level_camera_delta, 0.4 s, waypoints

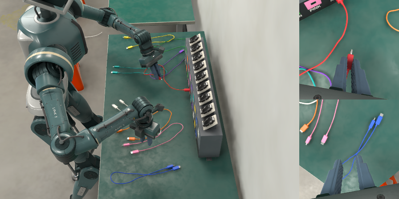R -43 1250 980, 4 100 6, 84 0 -54, 24. L 8 1347 1460, 34 88 -33, -68 -1 -73, 9. Base. Camera 1427, -2 72 69, 100 2 0

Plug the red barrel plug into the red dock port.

R500500500 L548466513501443499491 B500500500
